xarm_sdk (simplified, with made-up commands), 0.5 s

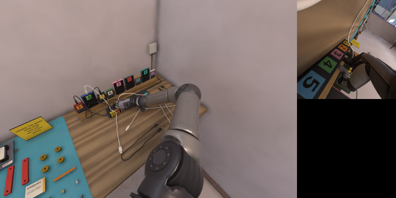R 502 -458 905, 86 -36 -35, 39 92 3, 5, tips 15 26 91, 15 49 93, 5 38 52, -9 36 46. Base. Head -63 46. Camera 84 -74 1493, 31 -61 -72, -89 -45 0
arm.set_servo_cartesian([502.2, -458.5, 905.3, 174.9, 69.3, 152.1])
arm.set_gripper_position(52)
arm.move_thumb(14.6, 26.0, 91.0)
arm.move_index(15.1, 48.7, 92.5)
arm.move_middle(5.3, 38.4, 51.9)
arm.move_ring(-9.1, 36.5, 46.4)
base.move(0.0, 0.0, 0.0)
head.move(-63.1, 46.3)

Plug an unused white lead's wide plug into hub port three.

arm.set_servo_cartesian([501.2, -459.4, 894.7, 170.1, 64.4, 147.8])
arm.set_gripper_position(0)
arm.move_thumb(17.4, 49.2, 76.5)
arm.move_index(20.1, 28.2, 77.0)
arm.move_middle(5.3, 37.4, 52.9)
arm.move_ring(-9.1, 36.5, 46.3)
